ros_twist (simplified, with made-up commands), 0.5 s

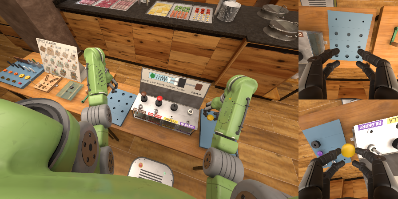R 476 -244 237, 0 0 -100, 22 97 0, 32, tips 18 -24 147, 18 24 147, -18 17 145, -18 -17 146. L 486 415 230, 0 0 -100, 4 100 0, 44, tips 18 30 146, 18 -30 147, -18 -30 147, -18 30 147. Base. Camera 99 21 833, 52 16 -84, 28 -96 0

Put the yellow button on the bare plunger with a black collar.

right_twist: {linear: {x: 0.099, y: 0.248, z: 0.000}, angular: {x: 0.00, y: 0.00, z: 0.23}}
right_gripper: {position: 0.016}
right_thumb: {thumb_x: 0.000, thumb_y: 0.010, thumb_z: -0.003}
right_index: {index_x: 0.000, index_y: -0.010, index_z: -0.003}
right_middle: {middle_x: 0.000, middle_y: -0.009, middle_z: -0.003}
right_ring: {ring_x: 0.000, ring_y: 0.008, ring_z: -0.003}
left_twist: {linear: {x: 0.000, y: 0.001, z: 0.000}, angular: {x: 0.00, y: 0.00, z: 0.00}}
left_gripper: {position: 0.044}
left_thumb: {thumb_x: 0.000, thumb_y: 0.000, thumb_z: 0.000}
left_index: {index_x: 0.000, index_y: 0.000, index_z: 0.000}
left_middle: {middle_x: 0.000, middle_y: 0.000, middle_z: 0.000}
left_ring: {ring_x: 0.000, ring_y: 0.000, ring_z: 0.000}
cmd_vel: {linear: {x: 0.000, y: 0.000}, angular: {z: 0.000}}
